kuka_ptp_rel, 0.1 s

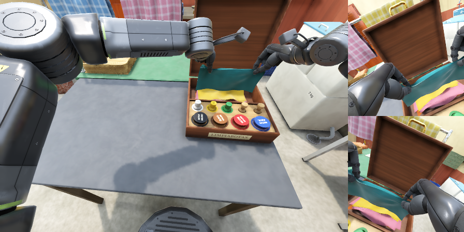R joints 96 58 -74 96 69 -56 46, 630 -264 1004, 23 28 -93, 97 -1 24, 0, tips 16 42 124, 16 58 125, 7 45 62, -10 43 56, -22 42 51. L joints 118 8 -105 80 63 -55 90, 635 -91 1006, 23 -27 -93, -97 2 -24, 0, tips 15 -38 125, 16 -52 126, 6 -45 63, -10 -43 56, -22 -42 51. Torso joints 206. Base. Head 5 42. Camera 141 4 1287, 64 7 -76, 9 -100 -1

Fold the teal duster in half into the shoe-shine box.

R: PTP_REL {A1 -1.35, A2 1.01, A3 -0.11, A4 0.95, A5 -1.04, A6 1.65, A7 0.47}
L: PTP_REL {A1 -0.87, A2 -0.05, A3 -0.34, A4 1.07, A5 -2.08, A6 -0.13, A7 1.99}
